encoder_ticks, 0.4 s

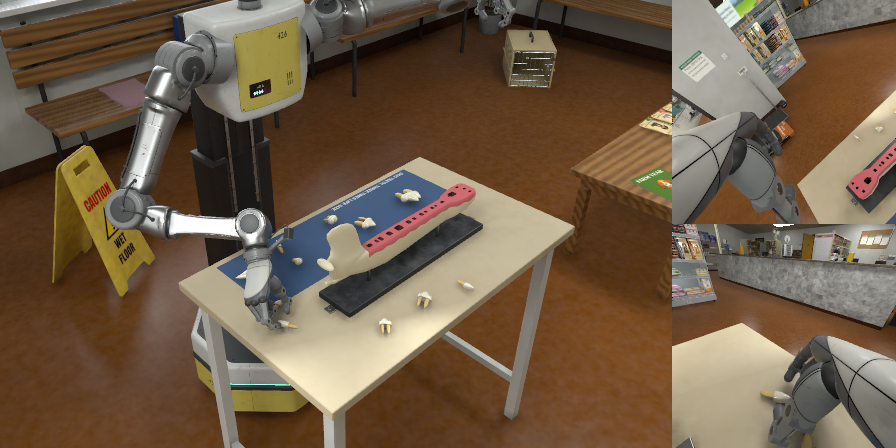R joints 4 40 -33 111 -10 -75 120, 572 -356 20, 45 23 -86, 44 -90 -1, 22, tips 15 24 122, 17 77 123, 7 47 80, -11 43 72. L joints 69 77 -22 115 87 -99 42, 584 344 558, 0 0 -100, -98 17 0, 28, tips 15 -20 122, 17 -81 123, 6 -47 81, -11 -44 72. Torso joints 805. Base. Camera 1480 -1031 1064, -60 56 -57, 69 72 -1
2091,2501,1673,3311,1939,1192,3415,22,15,24,122,17,77,123,7,47,80,-11,43,72,2832,2926,1803,3360,3034,922,2525,28,15,-20,122,17,-81,123,6,-47,81,-11,-44,72,805,0,0,2048

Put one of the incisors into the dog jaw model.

2099,2481,1665,3272,1924,1209,3422,12,17,30,122,18,69,123,7,47,81,-11,43,71,2832,2927,1804,3361,3035,922,2526,28,15,-20,122,17,-81,123,6,-47,81,-11,-44,72,805,0,0,2048
